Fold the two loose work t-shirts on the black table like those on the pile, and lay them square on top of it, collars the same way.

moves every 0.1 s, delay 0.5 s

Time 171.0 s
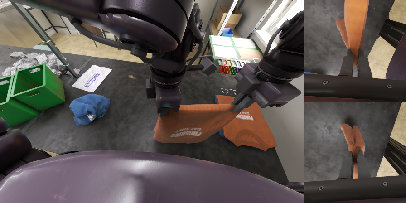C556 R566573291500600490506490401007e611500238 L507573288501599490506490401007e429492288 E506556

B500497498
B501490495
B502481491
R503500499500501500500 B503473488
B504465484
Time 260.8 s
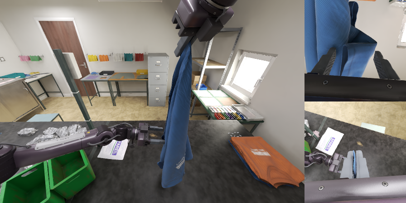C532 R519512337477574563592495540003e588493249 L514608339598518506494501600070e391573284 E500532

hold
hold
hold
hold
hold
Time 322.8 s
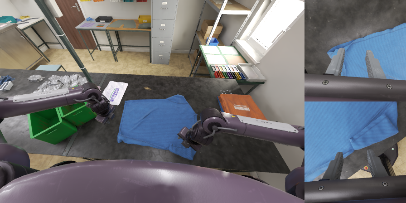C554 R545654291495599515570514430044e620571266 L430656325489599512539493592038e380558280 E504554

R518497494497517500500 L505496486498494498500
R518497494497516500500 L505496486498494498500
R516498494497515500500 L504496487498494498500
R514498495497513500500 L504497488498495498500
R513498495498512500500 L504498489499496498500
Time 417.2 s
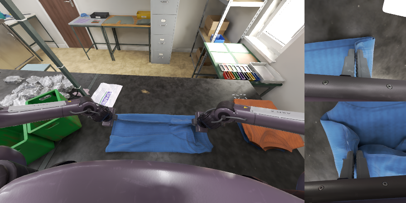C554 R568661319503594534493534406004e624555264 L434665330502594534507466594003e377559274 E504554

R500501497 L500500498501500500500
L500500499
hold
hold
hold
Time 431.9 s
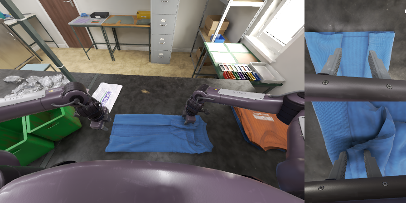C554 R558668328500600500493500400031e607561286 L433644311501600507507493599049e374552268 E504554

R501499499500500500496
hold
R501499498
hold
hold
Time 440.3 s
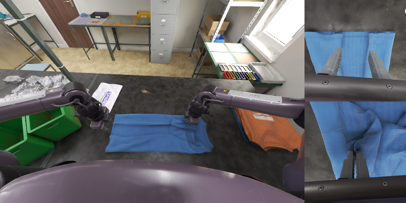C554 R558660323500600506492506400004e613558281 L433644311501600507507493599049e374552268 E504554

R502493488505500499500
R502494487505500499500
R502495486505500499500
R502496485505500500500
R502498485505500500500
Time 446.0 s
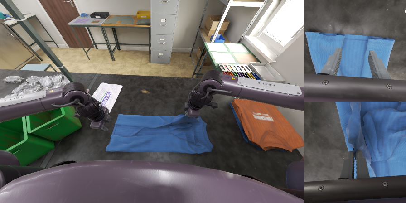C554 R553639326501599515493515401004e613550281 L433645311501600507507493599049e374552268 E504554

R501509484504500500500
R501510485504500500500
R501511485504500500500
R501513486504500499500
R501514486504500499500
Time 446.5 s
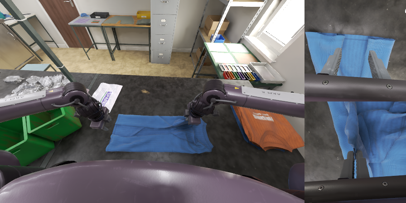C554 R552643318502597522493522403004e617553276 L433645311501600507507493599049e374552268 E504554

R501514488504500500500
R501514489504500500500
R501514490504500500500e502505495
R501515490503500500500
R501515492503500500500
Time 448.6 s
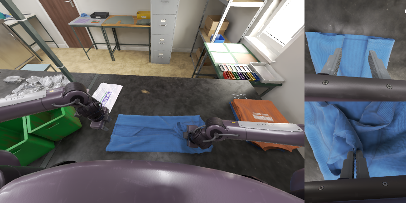C554 R554663304503592539493539408004e621563267 L433645311501600507507493599049e374552269 E504554

R501499491
R502500490
R502499490
R501496491499500500500
R500493493497500501500
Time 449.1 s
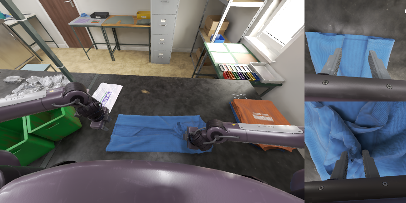C554 R554664301503592538493539408026e622564266 L433645311501600507507493599049e374552269 E504554

R500489495495500501500
R501485496494500500500
R500481500494500500497
R500479506493500500500
R501478511493500500500e495485515
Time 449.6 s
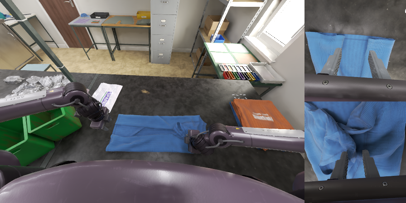C554 R554663297503593537493537407026e623564263 L433645311501600507507493599049e374552269 E504554

R501479518493500500497
R501482524493500501492
R501487529493500501500
R501491532493500500496
R500495533494500500500
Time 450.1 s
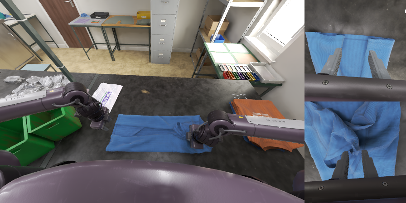C554 R554654298502596526493526404023e622560266 L433645311501600507507493599049e374552269 E504554

R501498532494500501500
R501501527493500501500
R501502522494500500500
R500503515495500500500
R500502509496500501500
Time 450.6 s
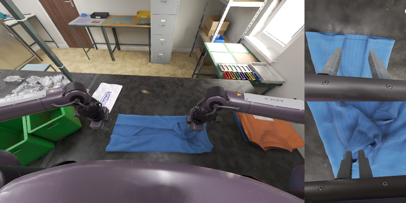C554 R555646313501599513493513401011e618554274 L433645311501600507507493599049e374552269 E504554

R500501504
hold
R501500498500500500500
hold
R500500499500500500504
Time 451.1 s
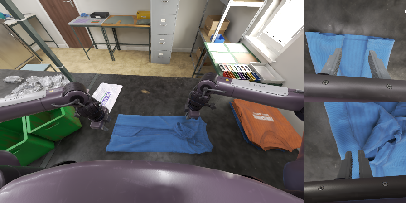C554 R555647326500600501493501400011e611554283 L433645311501600507507493599049e374552268 E504554

R497501498e495499505
R493503496500500499512e494500506
R489505494e493502507
R487508493500500500519e493504507
R488509494
R489509494500500500516
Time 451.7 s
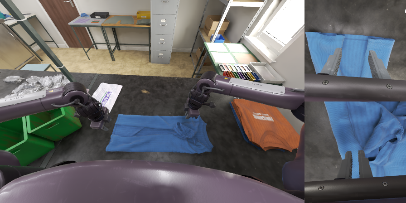C554 R555648327500600500493500400011e610554284 L433645311501600507507493599049e374552268 E504554

R492510495
R495512496
R497513497
R498514498
R499515498
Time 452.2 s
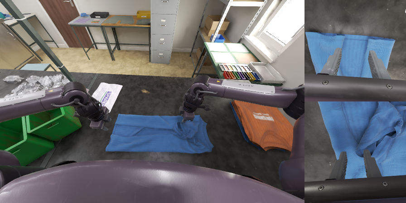C554 R548652324500600500493500400036e606555288 L433644311501600507507493599049e374552268 E504554

R499515498
R500513498
R500510498
hold
R501501499
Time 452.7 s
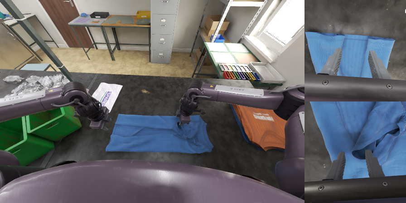C554 R546659323500600500493500400036e604559289 L433644311501600507507493599049e374552268 E504554

hold
hold
R500500499500500500485
R500501499500500500463
R500501499
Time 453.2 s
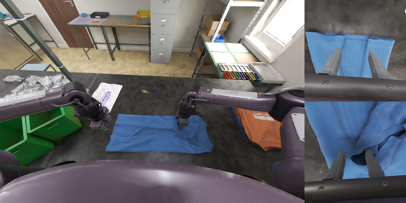C554 R546664322500600500493500400036e603562290 L433644311501600507507493599049e374552268 E504554

R500501499
hold
hold
hold
hold
hold
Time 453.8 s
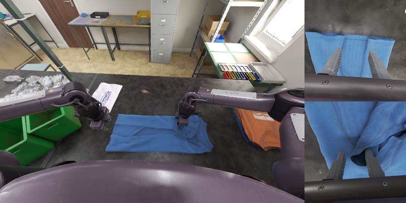C554 R545665322500600500493500400030e603562290 L433644311501600507507493599049e374552268 E504554

hold
R501496498501500500500
R500493497503500500500
R500490495504500500500
R499487492504500500500
R498486490505500500500
R498486488506500500500
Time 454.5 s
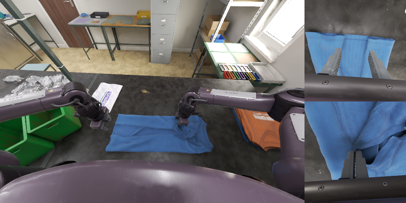C554 R545665322500600500493500400002e603562290 L433644311501600507507493599049e374552268 E504554

R497488486507500499500
R497491485507500499500e504495497
R496494483507500500500
R497496483507500500500
R497500482506500499500
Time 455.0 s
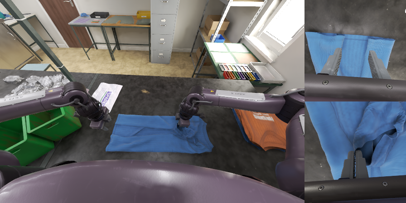C554 R545659320500600507493507401002e606560287 L433644311501600507507493599049e374552268 E504554

R497504482506500499500
R497507483507500500500
R497509484507500500500
R498511486506499499500
R498511489506499499500
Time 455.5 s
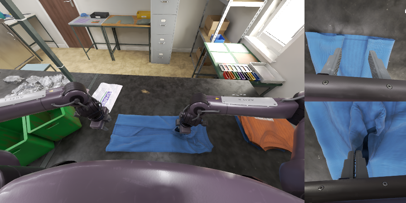C554 R543655312501598520493520402002e610559284 L433644311501600507507493599049e374552268 E504554

R499510491505500500500
R500509494504500500500
R500505497
R500501498501500500500
hold
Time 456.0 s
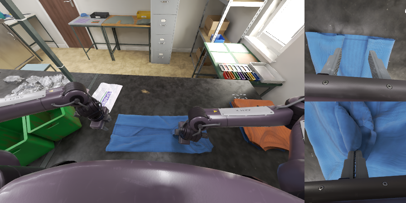C554 R541659303502595532493532405002e609564284 L433644311501600507507493599049e374552269 E504554

hold
hold
R501502499500500500511
R501505498500500500520
R501505497
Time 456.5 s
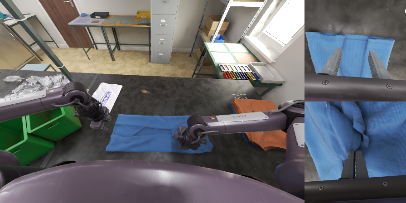C554 R541663301503593537494537407002e609567283 L433644311501600507507493599049e374552269 E504554

R500503497501500501522
R500501497
R500501495500500500500
R500500493e497500502
R499499491e497499503
R498499491499500500500
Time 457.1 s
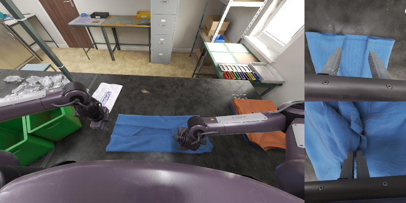C554 R541665300503593537494537407011e609568283 L433644311501600507507493599049e374552269 E504554

R498499491498500500503
R498496491497501501500
R498493491496500501505
R497489493495500500500
R496485495494500500500
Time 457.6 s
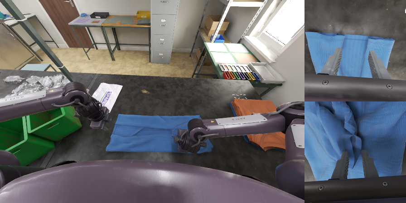C554 R540665297503593537494537407024e608569283 L433645311501600507507493599049e374552269 E504554

R497486497496498500500 L501500501500502500500
R498490498498495499503 L503500503500503500500
R497490499499493499500 L505499504500504500500
R496488500499491499500 L506499505500505501500
R494486500499489498500 L506500507500507501500
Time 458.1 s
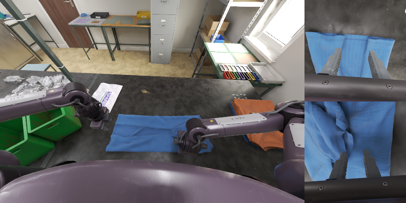C554 R538662293502595530493530405029e607568285 L433645311501600507507493599049e374552269 E504554

R492485499499487498505 L506500508499508500500
R490486500499486498500e492485511 L507500509499508500500
R489489500498485498500e489480513 L508500510500509500500
R486491500498484498500e487484513 L508500511500510501500
R484492500498483498503e486490511 L508500510500510501500
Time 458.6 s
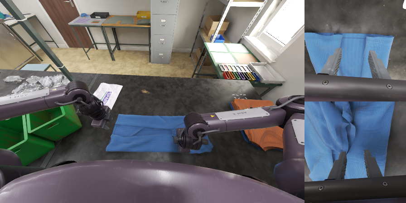C554 R537656293500596527503527404032e606565286 L435645313501600507513493599049e376552272 E504554

R482493500498483498500e484494511 L509500510500510500500
R480494500499484498500e481491514 L509500510500510500500
R478495500499484498500e478490515 L508500511500510500500
R477495500498484498503e476487514 L508500511499510501500
R476496500498484498500e476491513 L509500510499510501500
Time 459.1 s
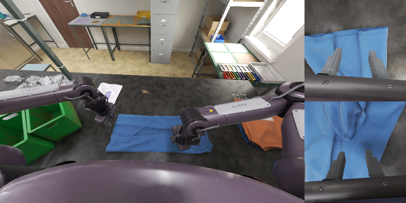C554 R531649293497597523531523408037e601558292 L439645319501600506530494595049e379552278 E504554

R477496501499484498500e478496511 L509499511500510500500
R477497500499483498500e479499509 L508500511500510500500
R477497500498483498504e479497508 L509500510500510500500
R478498499498484498500e479497507 L509501509500509501500
R479499500498484498500 L509500510500509501500
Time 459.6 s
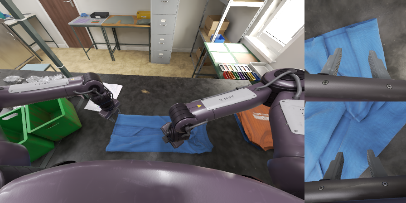C554 R519646294495598519559518421043e589552300 L443646325501600504548496588049e384552285 E504554

R480500499499484499500 L509499511500510500500
R480500499499484499500 L509500511499510500500
R480499499498484498500 L509500511499510501500
R481499499498483498500 L509500510500510501500
R481500498499483498500 L508500510500510500500
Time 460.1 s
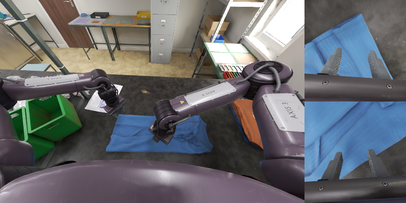C554 R506646294494599514581513443047e576551305 L447647332501600503564497577049e390552291 E504554

R481500498499484498503 L508499510500510500500
R481500498498484498500 L509499510500510501500
R482501498498484498500 L509500510500510501500
R482501498499484498500 L509500511500510500500
R482501498499484498500 L508500511500509500500
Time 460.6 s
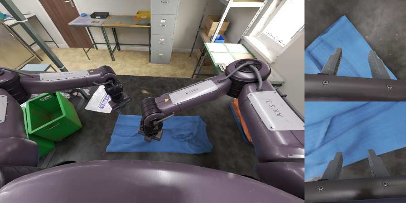C554 R495646294494600508596508471047e565551307 L452648338501600502577498564049e396552297 E504554

R483502498499485499500 L507500509500508500500
R486502497498487499500 L507500507499508501500
R488501497499489499500 L507499506500507501500
R490501498499491499500 L506499506500506500500
R492501498499492499500 L504499505500505500500
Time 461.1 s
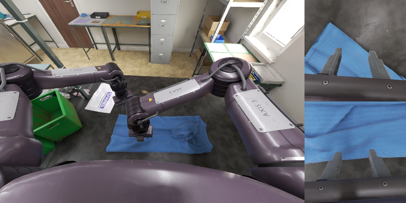C554 R484647294497600504600503502050e552550307 L456649345501600501588499547049e402551302 E504554

R494501498500494499500 L504500503500504500500
R497500499500497500500
L501499499
hold
hold
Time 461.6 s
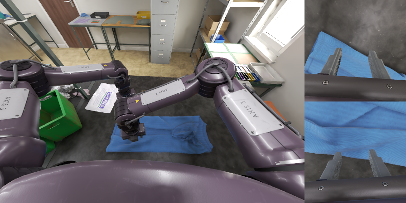C554 R476648293499600501597501526050e542550306 L459649350500600500594500535049e408551305 E504554

hold
hold
hold
L501498498
R502500499
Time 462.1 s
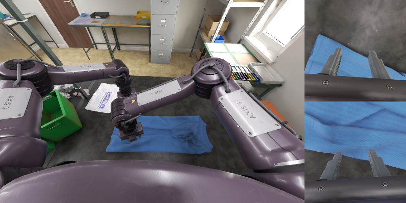C554 R474649293500600500595500531050e540550305 L460649351500600500595500531049e409551306 E504554

hold
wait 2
B497505495
B492515487
L500499498 B486526478
B482536470
